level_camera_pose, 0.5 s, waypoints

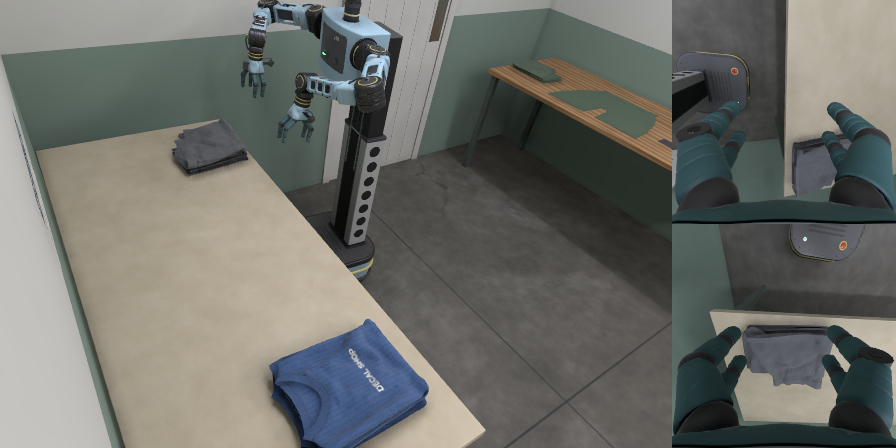R -261 896 1938, -8 100 -5, 59 1 -81, 89, tips 18 -53 131, 19 53 131, -19 53 131, -19 -53 131. L -56 916 1600, -15 98 -9, -83 -18 -53, 90, tips 19 53 131, 19 -53 131, -19 -53 131, -19 53 131. Base. Camera 1148, 7 64 77, 99 -12 0
R435724734492600495559501419089t500500500i500500500m500500500r500500500 L486729650485598491417482447090t500500500i500500500m500500500r500500500 B500500500

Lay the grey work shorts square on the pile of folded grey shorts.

R433725734493600495559501419089r500499500 L485730649485598491417483447090t500499500r500499500 B497501500
